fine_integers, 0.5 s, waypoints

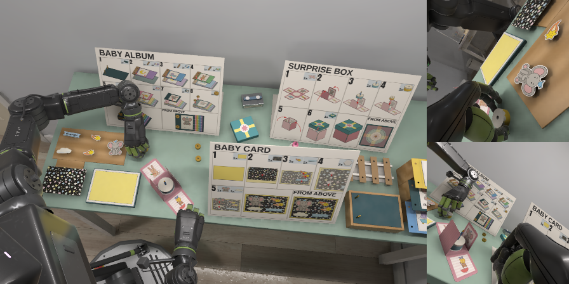R 364 65 113, 23 45 -86, 52 69 50, 0, tips 21 44 80, 18 45 123, 6 44 75, -10 40 66, -22 38 59. L 337 378 16, 20 -17 -97, 61 79 -2, 36, tips 15 -23 124, 24 -80 125, 6 -68 126, -10 -40 66, -21 -39 60. Base. Camera 328 -180 1147, 20 37 -91, 88 -47 0
36448,6453,11287,8969,28103,7897,0,2146,4377,8030,1769,4492,12346,585,4393,7486,-987,4050,6643,-2237,3828,5942,33675,37830,1630,9357,27374,-1475,3609,1535,-2270,12407,2389,-7978,12494,597,-6780,12563,-978,-3984,6607,-2138,-3914,5995,0,0,0

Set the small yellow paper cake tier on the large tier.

36500,6499,11261,8970,28104,7892,0,2184,4442,8049,1740,4651,12351,621,4380,7558,-991,4011,6652,-2236,3828,5935,33727,37928,2961,9260,27413,-1374,1500,1535,-3370,12207,2329,-7287,12502,600,-6058,12247,-975,-3983,6082,-2041,-4016,5472,-2,1,3
